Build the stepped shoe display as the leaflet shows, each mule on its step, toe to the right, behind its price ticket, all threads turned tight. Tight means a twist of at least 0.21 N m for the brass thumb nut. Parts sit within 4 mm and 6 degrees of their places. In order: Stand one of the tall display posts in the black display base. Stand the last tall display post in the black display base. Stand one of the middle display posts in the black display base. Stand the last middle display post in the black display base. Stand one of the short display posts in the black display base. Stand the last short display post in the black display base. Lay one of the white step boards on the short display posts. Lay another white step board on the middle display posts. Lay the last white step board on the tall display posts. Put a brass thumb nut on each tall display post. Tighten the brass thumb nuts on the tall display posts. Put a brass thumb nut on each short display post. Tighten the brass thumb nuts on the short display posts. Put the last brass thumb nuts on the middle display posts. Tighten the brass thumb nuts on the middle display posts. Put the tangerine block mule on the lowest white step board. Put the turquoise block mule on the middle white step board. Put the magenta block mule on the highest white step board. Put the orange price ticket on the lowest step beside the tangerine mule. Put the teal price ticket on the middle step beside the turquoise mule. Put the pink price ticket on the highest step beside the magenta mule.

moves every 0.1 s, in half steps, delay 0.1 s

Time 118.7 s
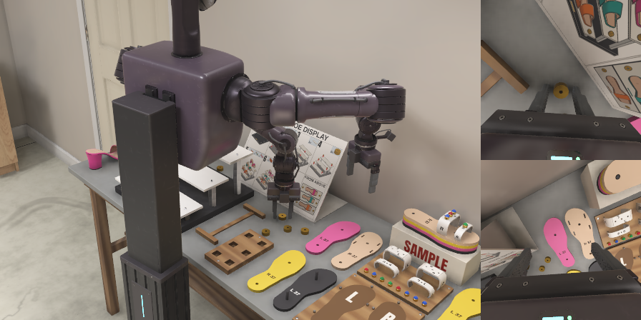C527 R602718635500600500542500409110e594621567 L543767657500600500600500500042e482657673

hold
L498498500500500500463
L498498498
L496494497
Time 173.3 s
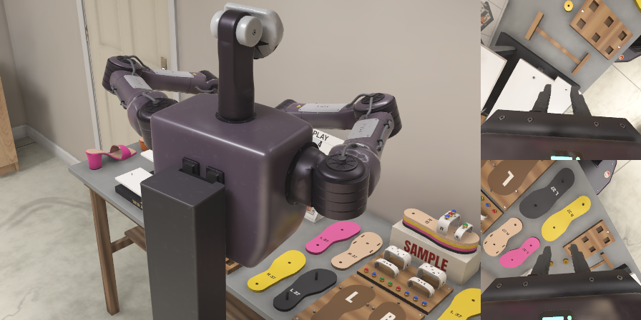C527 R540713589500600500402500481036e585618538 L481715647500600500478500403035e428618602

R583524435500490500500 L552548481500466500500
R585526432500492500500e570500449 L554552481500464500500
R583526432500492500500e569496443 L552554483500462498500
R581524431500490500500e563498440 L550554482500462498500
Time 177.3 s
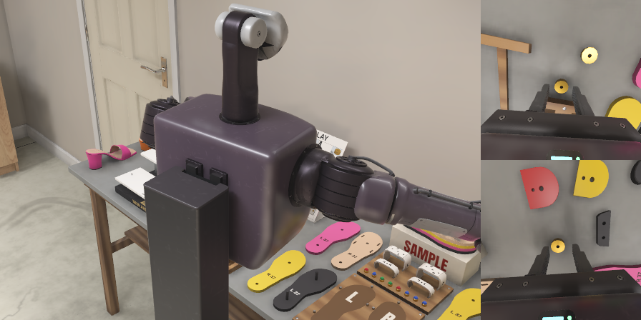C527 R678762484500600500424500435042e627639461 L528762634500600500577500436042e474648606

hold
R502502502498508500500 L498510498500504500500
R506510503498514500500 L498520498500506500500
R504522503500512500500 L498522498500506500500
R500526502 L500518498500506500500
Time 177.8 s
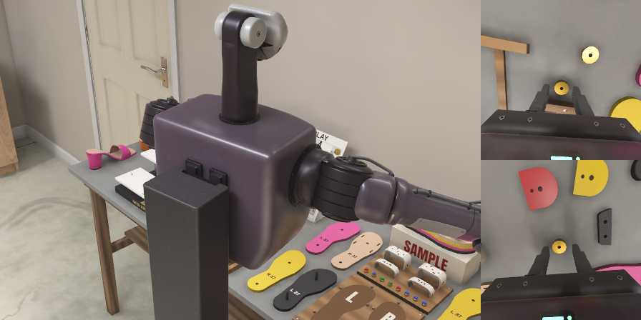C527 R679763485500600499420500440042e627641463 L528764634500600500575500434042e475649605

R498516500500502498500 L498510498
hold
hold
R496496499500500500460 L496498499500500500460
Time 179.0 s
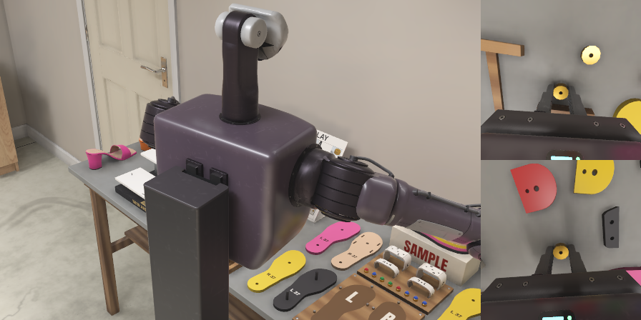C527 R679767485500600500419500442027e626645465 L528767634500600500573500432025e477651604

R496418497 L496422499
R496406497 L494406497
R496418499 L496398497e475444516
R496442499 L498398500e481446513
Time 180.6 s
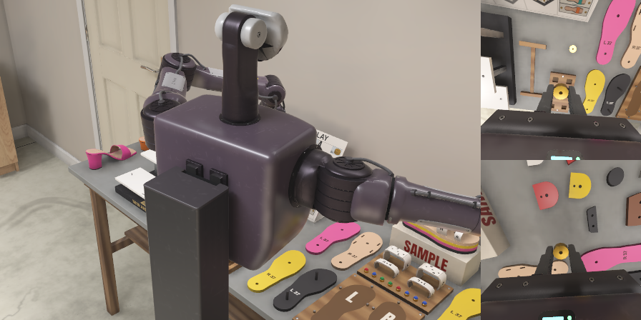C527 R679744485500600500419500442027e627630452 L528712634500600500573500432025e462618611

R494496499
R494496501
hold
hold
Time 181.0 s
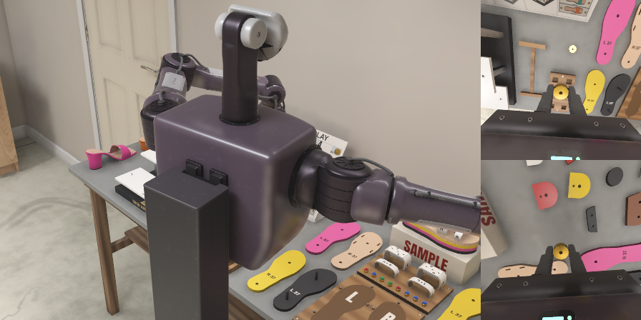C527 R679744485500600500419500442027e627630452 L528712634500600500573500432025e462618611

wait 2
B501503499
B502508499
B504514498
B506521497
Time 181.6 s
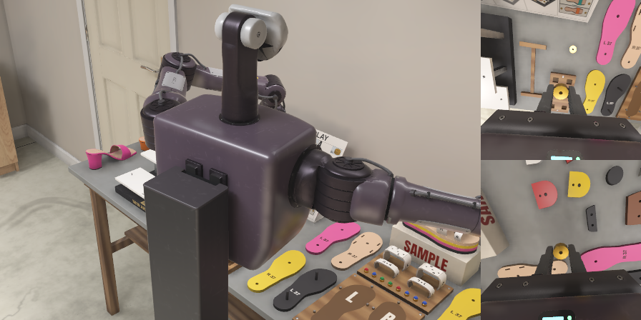C527 R678744486500600500418500442027e626630453 L528712634499600500573500432025e461618612

B508527496
B509533495
B510538495
B512543494
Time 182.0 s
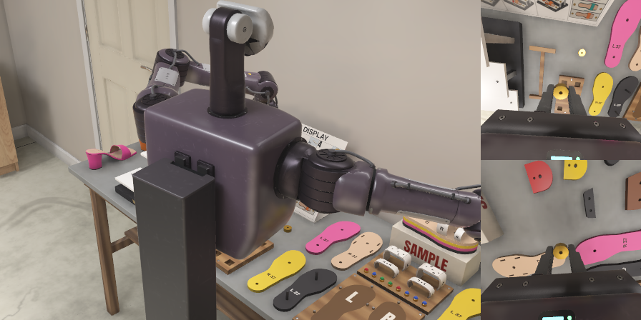C527 R671744493500600500418500443027e618630461 L522712644500600500573500431025e455618622

B514547493
B515552492
B515556492
B516559491
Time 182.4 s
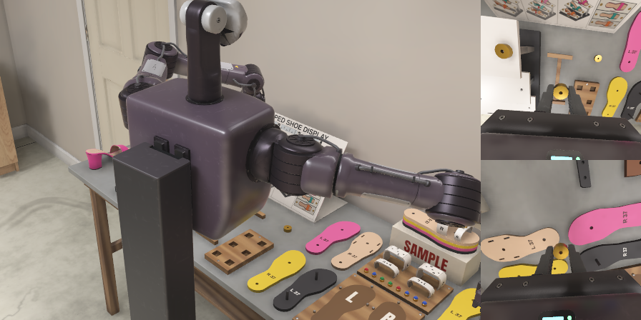C527 R658744507500600500417500445027e605630475 L512712660500600500571500430025e445618640

B518562491
B519565490
B519567490
B519567490
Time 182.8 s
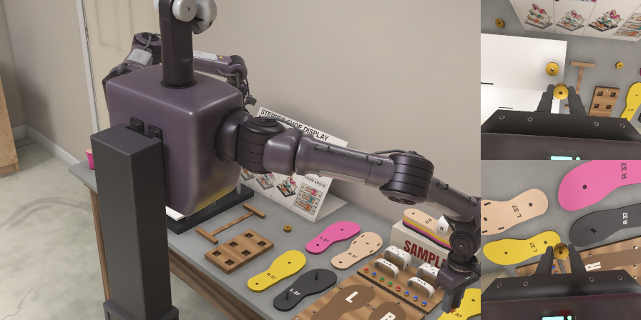C527 R641744525500600500415500447027e587630495 L500712682500600500569500428025e432618664

B520568490
B520569490
B519569490
B519568490
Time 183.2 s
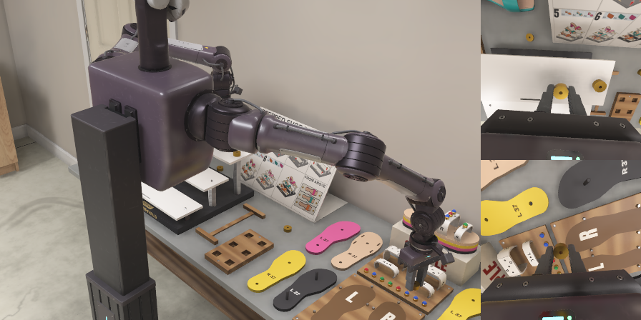C527 R623744545500600500413500450027e568630517 L487712707500600500567500425025e419618691

B519566490
B518564490
B517562491
B517559491
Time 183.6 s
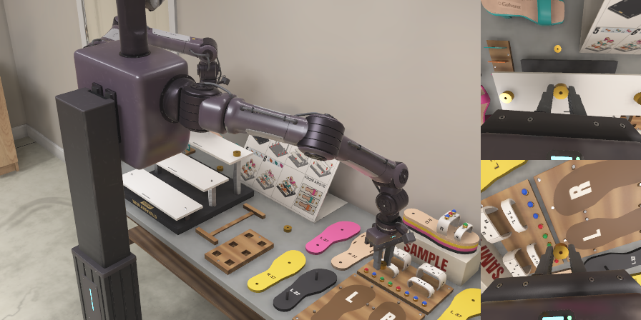C527 R605744566500600500412500453027e550630539 L475712732500600500564500423025e406618717

B516555492
B515551493
B513547493
B511542493
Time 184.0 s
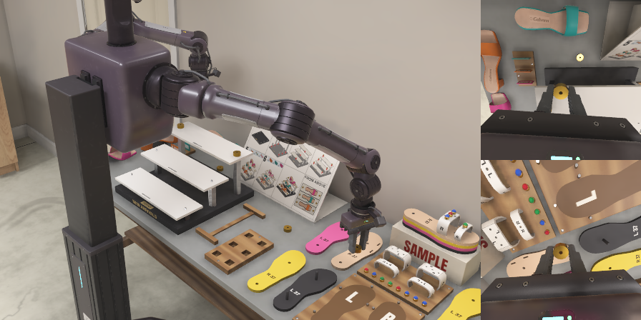C527 R592744584500600500411500455027e536630559 L465712753500600500562500422025e396618740

B510537494
B509531496
B507525497
B505519497
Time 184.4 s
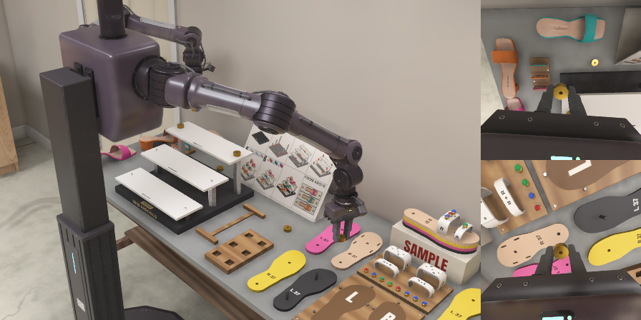C527 R582743596500600500410500456027e526630571 L459712768500600500561500421025e390618756

B504514498
B502508499
hold
hold
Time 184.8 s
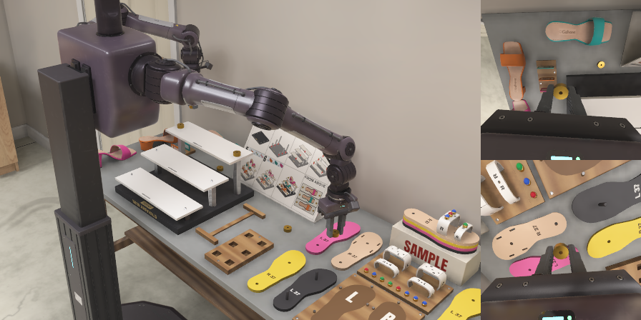C527 R579744601500600500410500457027e523630577 L457712773500600500561500420025e388618762

hold
hold
hold
hold
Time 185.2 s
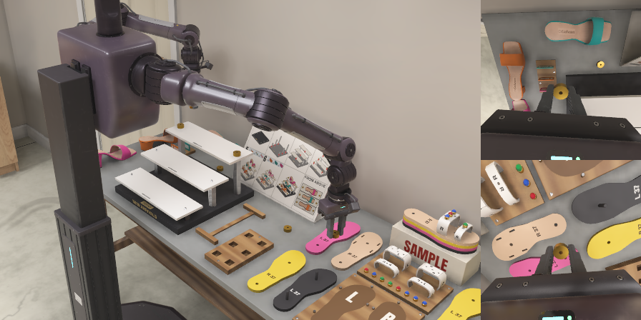C527 R579744600500600500410500457027e523630577 L457712772500600500561500420025e388618762

hold
hold
hold
hold
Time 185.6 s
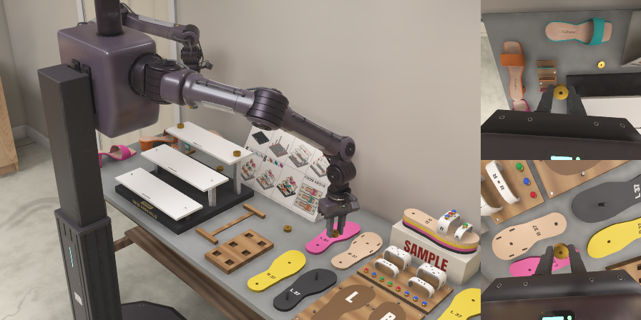C527 R579744601500600500410500457027e523630577 L457712773500600500561500420025e388618762

R481496507500490500500 L482500476500490500500e492488501
R461494513500480500500 L466502451500480500500e473488503
R444492517500472500500 L449504430500472500500e465500504
R436492517500468500500 L441504418500466500500
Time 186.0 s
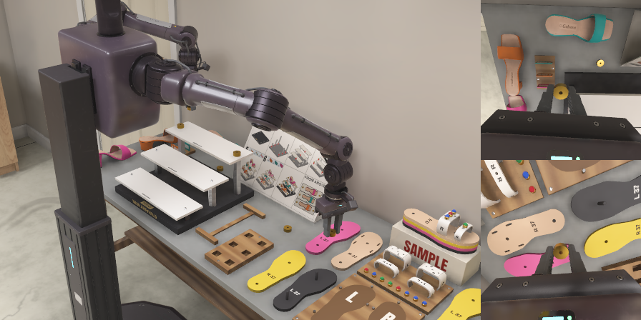C527 R576744602500600500413500450027e521629574 L454712768500600500566500425025e384617762

R436494519500464500500 L438504412500464500500
R435496521500464500500 L441506410498464500500
R435496521500464500500 L444510413498464500500
R435496521502464500500 L446512417500466500500
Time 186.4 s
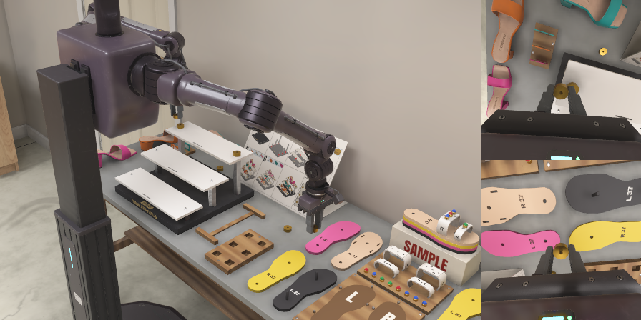C527 R562743606500600500429500429027e518627567 L441714749500600500584500445025e374619763

R435496523502464500500e494500489 L445516419500466500500e488510500
R433494521500464500500e488502486 L445522419498466500500e494512501
R433494521500464500500 L447532420498466500500
R433494521500464500500 L445542421500466500500
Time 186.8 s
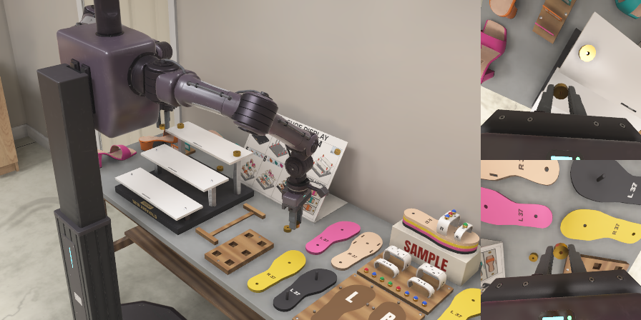C527 R548742611500600500452500413027e514627562 L430717730500600500595500469025e370622762

R435494521500464500500 L445544421500466500500
R435496521500464500500 L447544420498468500500
R435496521500464500500 L447544420498468500500
R435496521500464502500 L447546422500468500500
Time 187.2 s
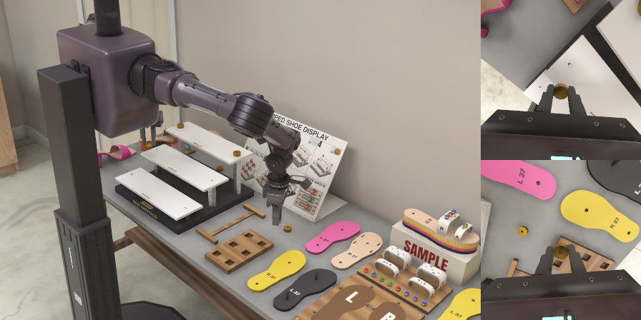C527 R534741615500600500478500403027e512627559 L419727712500600500600500494025e372631762

R433494521500464502500 L455556433500472500500
R433494521500464500500 L465566447500478500500
R435496521502464500500 L475560467500486500500
R435496523502464500500 L487548483500492500500
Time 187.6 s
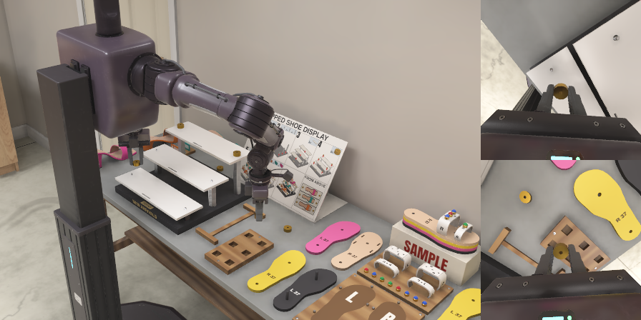C527 R520741619500600500506500400027e513627560 L410740697500600500599500515025e378644760

R433496521500464500500 L493526495
R433496521500464500500 L496508499
R433494521500464500500
R433494521500464500500
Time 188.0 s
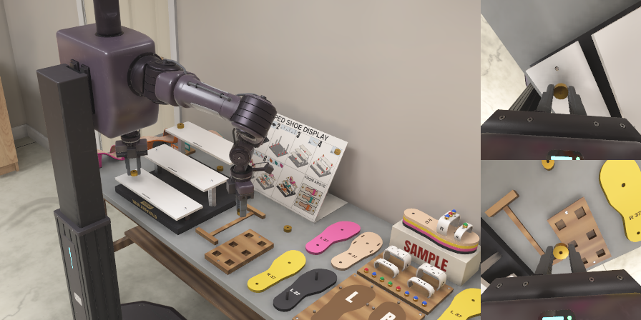C527 R506740624500600500533500406027e515629562 L408746695500600500598500518025e378648758

R435496521500464500500
R435496521500464500500
R433496521500464500500
R433496521500464500500 L498498500
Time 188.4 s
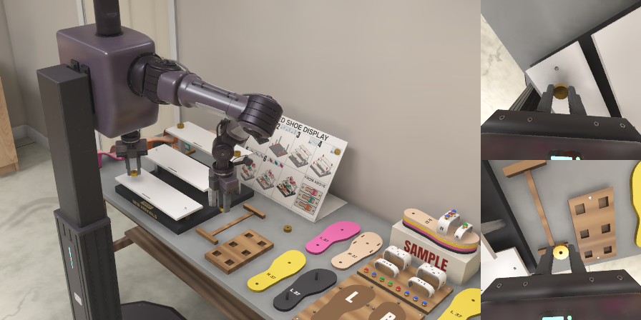C527 R492739629500600500558500418027e519631570 L408746695500600500598500518025e378648758

R436496519500464500500
R436496519500464500500e526520574
R433496521500464500500
R435496521500464500500
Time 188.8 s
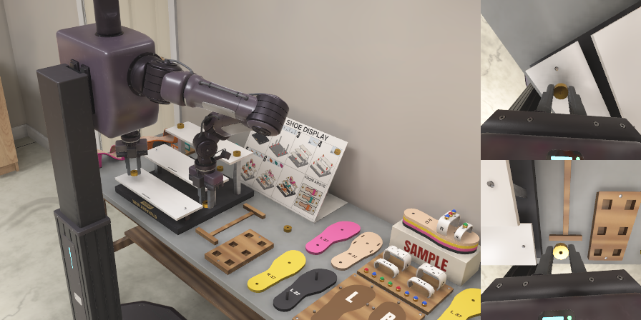C527 R477739633500600500578500438027e524636584 L408746695500600500598500518025e378648759

R436506519500466500500
R442518518500468500500
R461532511500478500500
R481538505500490500500
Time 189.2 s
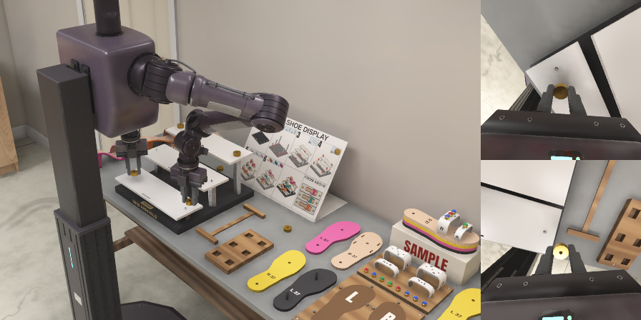C527 R464740638500600500592500460027e526644604 L408746695500600500598500518025e378648758

R494526499
hold
hold
R498498500
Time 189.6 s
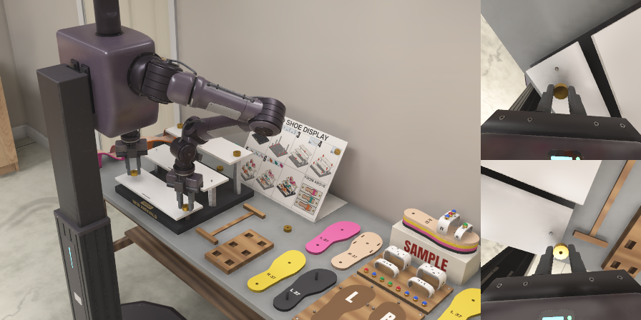C527 R462746638500600500594500465027e525648607 L408746695500600500598500518025e378648759

R498498502500498500500
R495490503500490500500 L498492502500492500500
R495480505500482500500 L497486504500484498500
R495472507500472500500 L495480507500478498500
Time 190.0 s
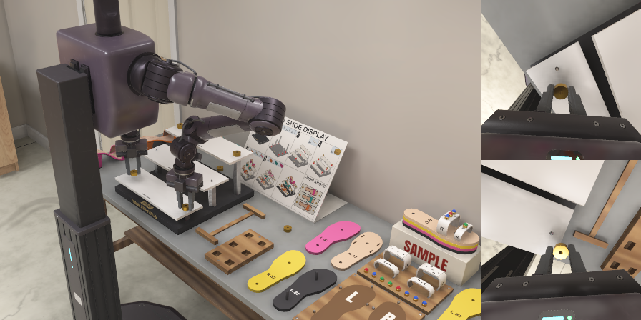C527 R462745639500600500595500467027e525648607 L408746696500600500598500521025e378648759

R494470509500466500500 L494474509500474500500
R492482511500464500500e502486533 L494472509500470500500
R494500511500466500500 L494478511500470500500
R495524507500476500500 L494498511500472500500
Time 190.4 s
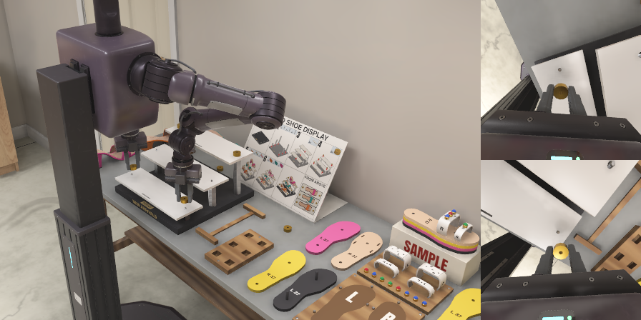C527 R460740641500600500600500491027e525645613 L407741698500600500592499539025e373645759

R498538502500490500500 L494520509500474500500
R498528498 L495532503500484500500
L498532498500494500500
L500520498
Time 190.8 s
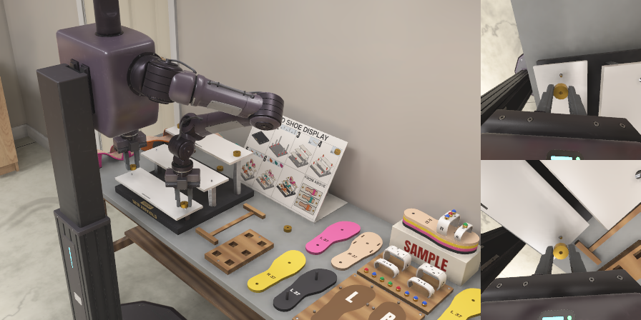C527 R460746642500600500600500502027e524648615 L406744700500600500583500555025e368646759

hold
hold
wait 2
R500500500
hold
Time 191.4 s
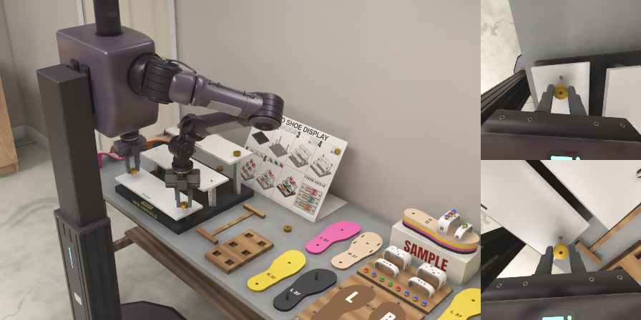C527 R460746642500600500600500502027e524648615 L406746700500600500583500556025e368647759

hold
R500500498
hold
hold
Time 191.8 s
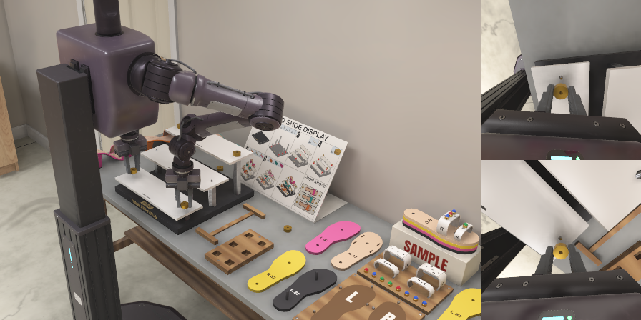C527 R460746642500600500600500502027e524648614 L406746700500600500583500556025e368647759

R498506512 L492506509
R498512522500498498500 L485512518498498500500e469484501
R499512518 L485514516
R498510510 L492510511
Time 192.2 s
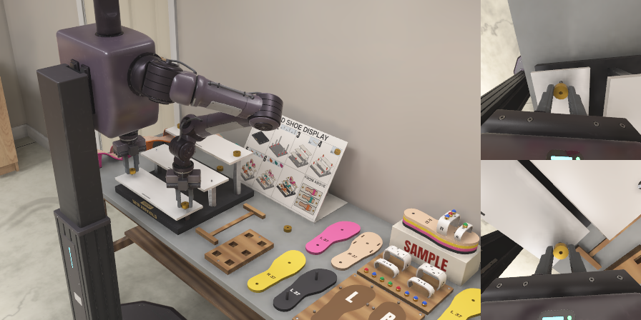C527 R460748645500600500600500503027e524649617 L405748702500600500583500556025e365646759

R499510504 L496510501
R500510498502500500500 L498510498
R501506496
hold
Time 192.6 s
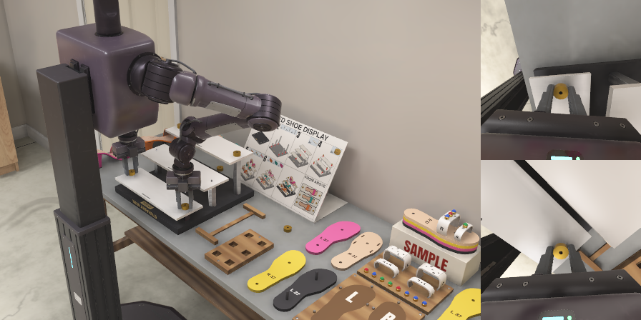C527 R460750646500600500600500503027e523650618 L404750703500600499583500556025e363645758

hold
R498502498500548500500 L500502498500546500500
R498502498500594500500 L500502498500594500500e508498503
R500500498500608500500 L498502498500610498500
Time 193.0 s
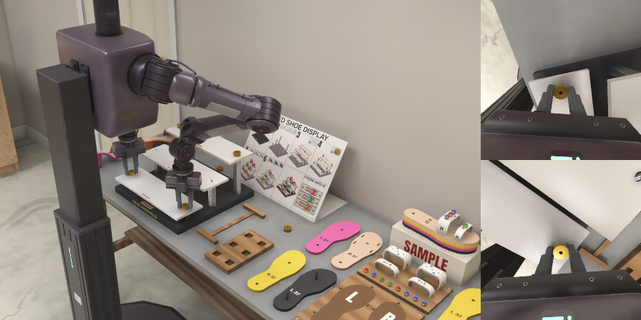C527 R460750646501600500598499479027e523651616 L404750703500600499594500535025e364645759

R500500498500610500500e494520475 L498502498500610498500e500500498
R498500498500612500500 L498502498500612500500
R498500498500610500500 L498500498500612500500e506500501
R498500498500610500500 L498500498500612500500e504502499
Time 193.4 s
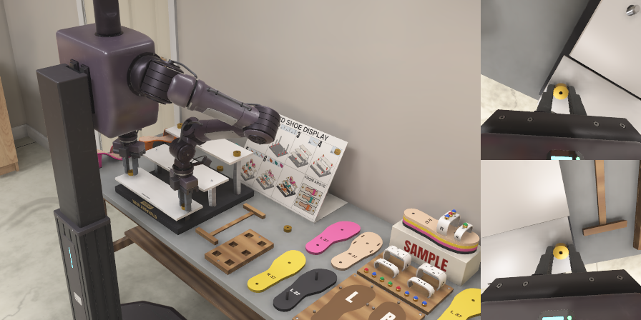C527 R460750646501600500550500413027e521656610 L404750703500600499589500454025e365644759

R498500498500610500500 L498500498500610500500e500504498
R498500498500610500500 L498500498500610500500
R498500498500610500500 L496500497500612498500e500500498
R498500498500610500500 L498500498500610500500e498502502
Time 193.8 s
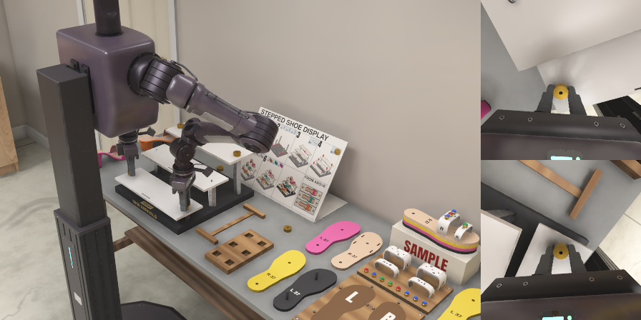C527 R460750646500600500469500405027e519660604 L404750703499600500525500403025e366645759

R498500498500610500500 L498500500500610500500
R498500500500610500500e491512484 L498500500500610500500e504498501
R498500500500610502500 L498500500500610500500
R498500500500610500500 L498500500500610500500e500502500
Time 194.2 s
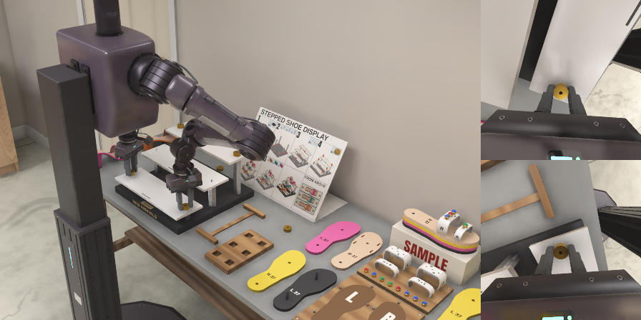C527 R460750646500600500408500460027e517664600 L404750703500600500445500417025e366645759

R496498497500610500500 L498500500502610500500
R496498499500610500500 L498500500502610500500
R498498500500602500500e492508486 L498500500500602500500
R498498500500564502500 L498500500500564500500
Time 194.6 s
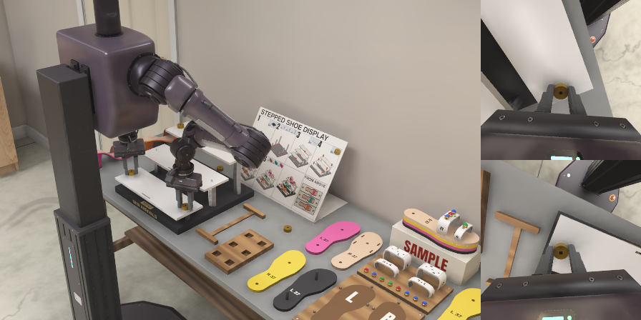C527 R460750646500600500409500540027e514668596 L404750703500600500401500484025e368644759

hold
hold
R498498498502500500500 L498500500500500500500
hold
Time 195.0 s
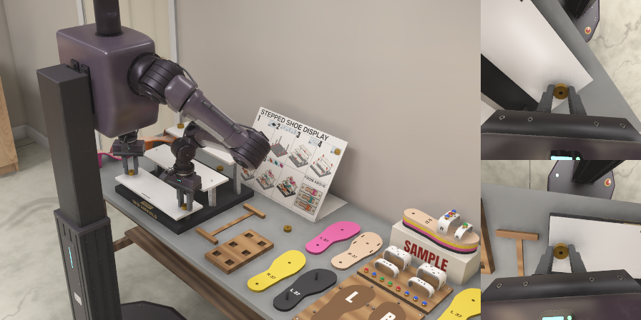C527 R460750646499600500418500557027e513668595 L404750703500600500400500503025e369642760

hold
R498498500500500500510 L498500500502500500510
R498498500500500500508
hold
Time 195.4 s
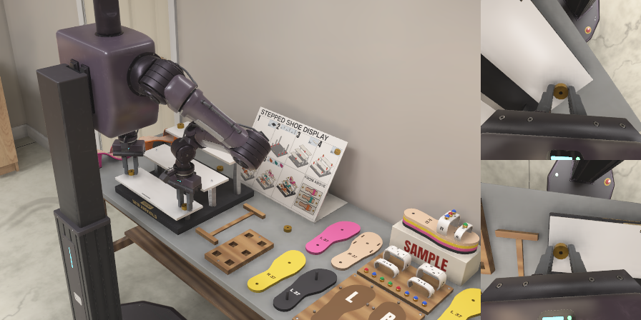C527 R460750646499600500418499557027e513668594 L404750703500600501400500503025e370642760

hold
R498500498500492500500 L498500498500494500500
R498500498500460500500 L500500498500456500500
R498500498500424500500 L500498498500416500500
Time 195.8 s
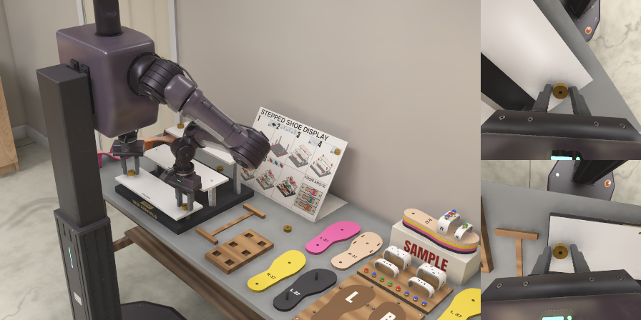C527 R460750646499600500414499551035e513668594 L404751703500600501400500497035e370643760

R498500500500406500500 L498498498500400500500
R500500500500404500500e514486523 L496500497500396500500
R500500498500404498500 L498500498500396500500
R500498498500404500500 L500500500500396500500
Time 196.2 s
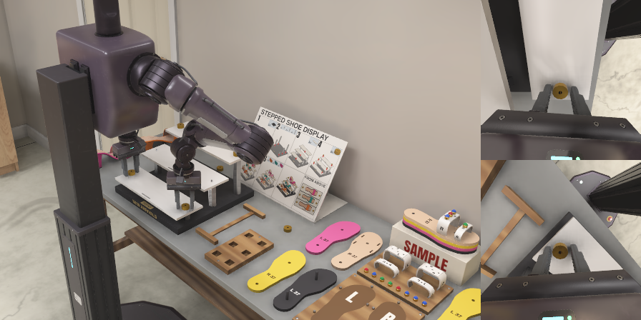C527 R460751646500600500401500484035e515666598 L404751703499600500430499429035e365646758

R498498498500404500500 L500498498500396498500
R498500498500404500500 L498498498500396498500e485504493
R498500498500404500500 L498500498500396500500
R500500498500404500500e512482522 L500500498500396500500
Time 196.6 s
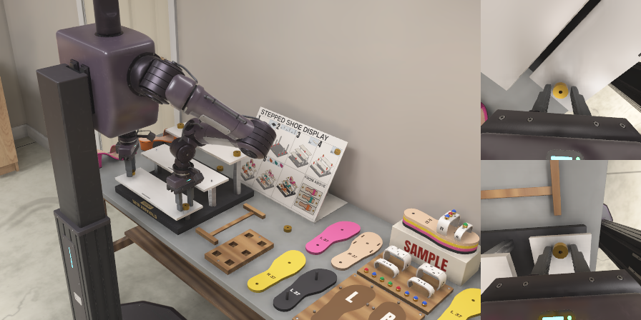C527 R460750646500600499437499422035e517663601 L404750703500600500501500400035e360648757

R500500498500404500500 L500500498500398500500
R500498498500404500500 L500498498500396500500
R498498498500404500500 L498498498500396500500
R498498500500404500500e510482522 L498500498500398500500
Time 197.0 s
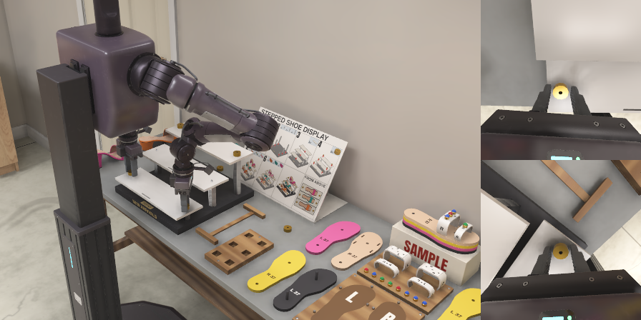C527 R460750646500600499505499400035e520660606 L404750703500600499572500431035e357650755

R498498498500404500500 L498500498500396500500
R498500498500404500500 L500500500500396500500
R498500498500406500500e510478522 L500498498500396500500e492504497
R500500500502404500500 L500498498500396500500
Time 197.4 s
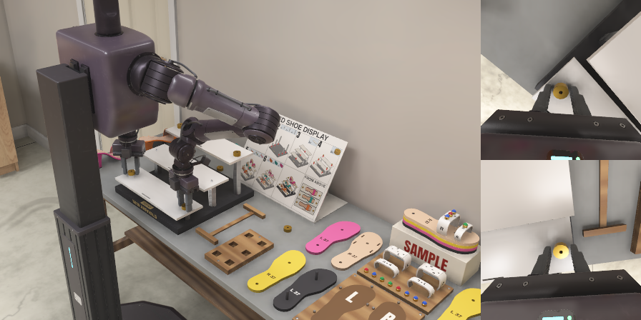C527 R460750646501600500571499429035e521656611 L404751703500600499600500502035e353652753

R500498500500404500500 L500500498500396500500
R498498498500404500500 L498500498500396500500
R498500498500404500500 L498498498500396500500
R498500498500404500500e507474532 L498498498500396500500
